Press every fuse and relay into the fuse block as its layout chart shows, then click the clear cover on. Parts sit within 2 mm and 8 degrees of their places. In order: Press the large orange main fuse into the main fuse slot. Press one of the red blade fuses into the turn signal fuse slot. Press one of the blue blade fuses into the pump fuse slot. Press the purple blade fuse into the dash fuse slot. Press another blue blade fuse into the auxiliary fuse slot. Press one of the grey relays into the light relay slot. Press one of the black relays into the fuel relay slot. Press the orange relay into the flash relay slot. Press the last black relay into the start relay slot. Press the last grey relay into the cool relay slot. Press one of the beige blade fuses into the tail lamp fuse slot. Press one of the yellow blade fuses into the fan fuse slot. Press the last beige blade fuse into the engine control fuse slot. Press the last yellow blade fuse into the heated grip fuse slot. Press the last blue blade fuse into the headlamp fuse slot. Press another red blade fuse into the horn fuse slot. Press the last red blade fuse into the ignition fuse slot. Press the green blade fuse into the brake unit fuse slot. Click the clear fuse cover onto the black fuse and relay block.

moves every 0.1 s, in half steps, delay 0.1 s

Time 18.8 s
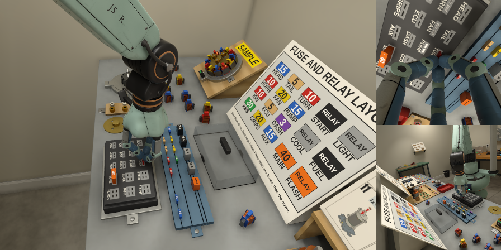C542 R480613349493600499597507523001t500493647i507505648m492505647e444490301

R500504500t500504498i495497497m504498498
R500510500t500506497i493496496m506496497
R500516500m505497497
R499520498t500506497i493496497m506496497
R499518498t500512494i485490491m514491491
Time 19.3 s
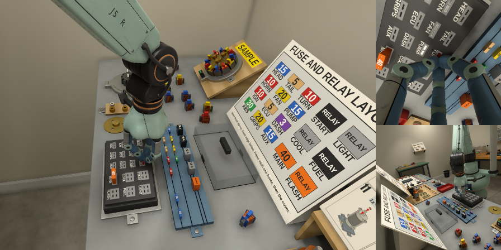C542 R480615349493600499597507523000t500494647i506505648m493505647e444491301

R500518500t500526483i468480472m530482473
Rt500537469i458474449m541475451
Rt500538467i457473446m542474448
Rt500536468i458473446
R500512500i458473447m541474450
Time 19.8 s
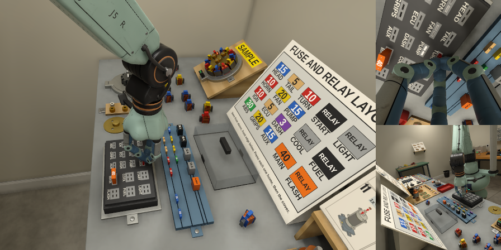C542 R480615348493600499597507523000t500497646i504505647m495505646e445491302

R500498500t500526479i466478463m533479465
R505484497t500505494i489490488m511491489
R524480478t500488500i508502498m493502499
R544486457t500487501i510504500m491504501
R558502441t500490502
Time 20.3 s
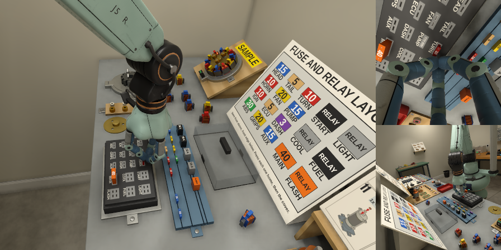C542 R484612345494600499597507523001t500491645i507504645m493504645e444490300

R563510438
R560514442
R556516446
R543520459
R528520473
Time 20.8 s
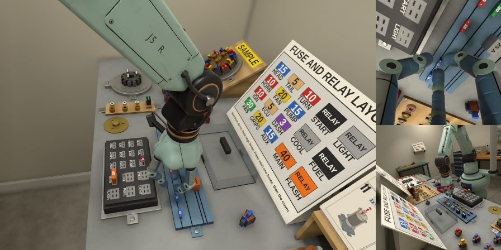C542 R500616330493600499597507523017t500483647i514508647m486508647e451492294

R515512486
hold
hold
hold
R500518500
R499532498
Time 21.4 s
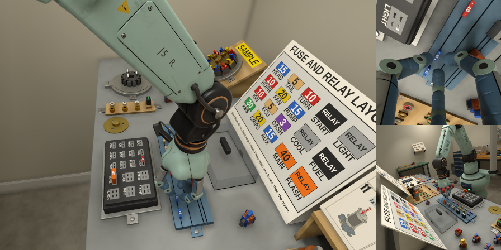C542 R502618327494600499597506523017t500483647i514508647m486508647e454494294

R499530498
R502520499
R500510500
hold
hold
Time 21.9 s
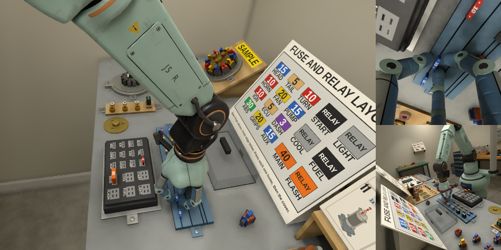C542 R502624327494600499597507523017t500483647i514508647m486508647e457497296

hold
Rt500505500i496498500m505497500
hold
Rt500506500i495497500m505497500
Rt500506500i495497500m505497500
Rt500502499i498499499m502498499
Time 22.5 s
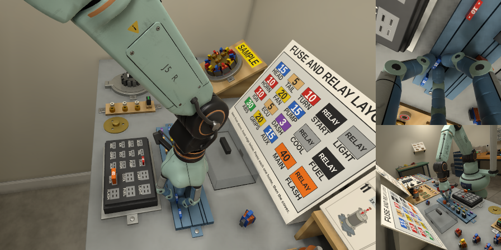C542 R502624327494600499597506523009t500488647i511507647m490506647e457497295

Rt500516490i481488486m520488485
R500502500t500529478i466480467m535479466
Rt500537468i461476454m539476452
R500490500t500536470i464477457m537476455
R500474500t500531477i468479466m534478463
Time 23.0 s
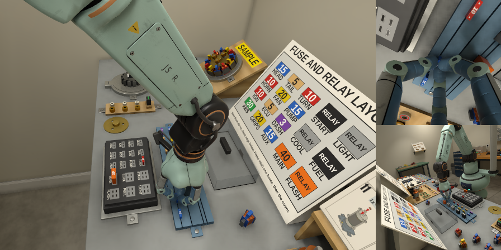C542 R502624327494600499597506523000t500491645i505505643m495505644e457497296

R490462506t500525482i473481474m529481471
R472458520t500525483i473482475m528481473
R454462533
R442466543m529481472
R437472546
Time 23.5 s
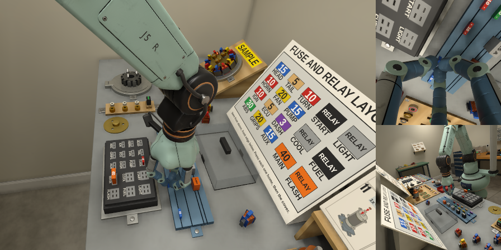C542 R495614332494600499597506523000t500491645i505506644m495505644e450492294

R433478548
R435488547
R438498545
R451512535
R470524521
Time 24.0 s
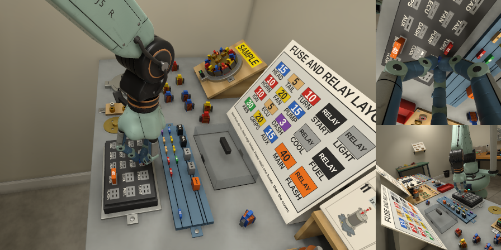C542 R478610345494600499597506523000t500491645i505506644m495505644e441487297

R486524511
hold
R500502500
hold
hold
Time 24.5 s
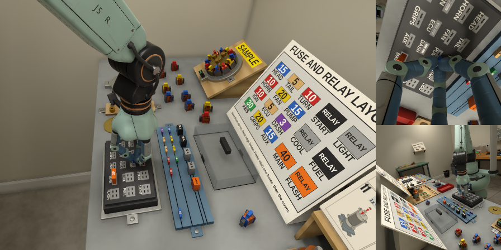C542 R475614347494600499597507523000t500491645i505506644m495505644e441489300

R498504501
R499508503
R499514503
R500518500
R500520500
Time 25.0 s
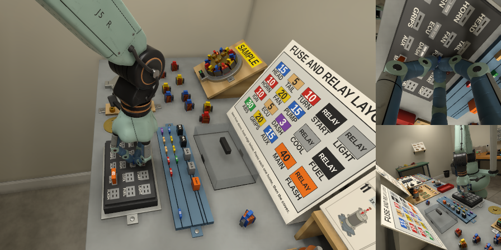C542 R475616347493600499597507523000t500491645i505505644m495505644e442490301

R500522500t500529479i470480469m532479467
R500524500t500531476i467479464m534478462
R500524500t500534472i464477458m537477456
R501522502
Ri465477459
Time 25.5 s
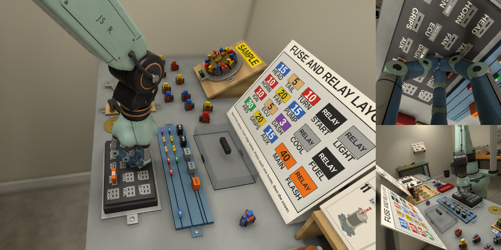C542 R475618347493600499597507523000t500492644i505505643m496505644e443490302

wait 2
R501514502t500519488i479486483m522486482
R501506502t500501500i499500500m501500500
R501504502t500498500i501501500m499501500
Rt500497500i503502500m497502500
R500504500t500497499m497502500
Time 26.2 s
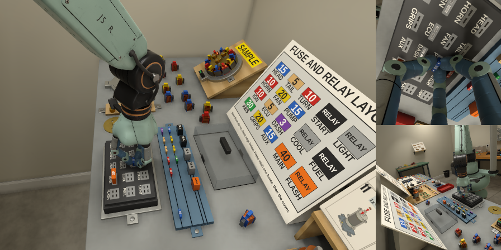C542 R475618347493600499597507523002t500489645i507506644m495506644e443490301

hold
R500500500
R500498500t500499500m497501501
R500488500t500501500i501500500
R500476500t500501500
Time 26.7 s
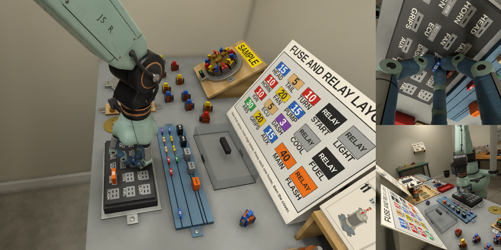C542 R475617347493600499597507523008t500486644i508507643m492507644e443490301

R499472498m501500500
R500476500t500499501i502501501m498501501
R500488500t500497501i504501502m496501501
Rt500496502i505502503m495501502
Ri505501502m495501501
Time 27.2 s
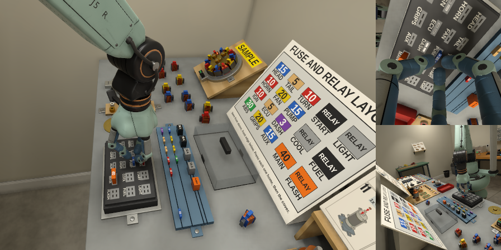C542 R475612347493600499597507523012t500485645i511508645m489508645e441488299

Rt500498501m497501501
Rt500504501i498498501m503498501
R500502500t500505500m503498500
R500504500t500505500i496498500m504497500
R500504500t500506500i495497500m504497500
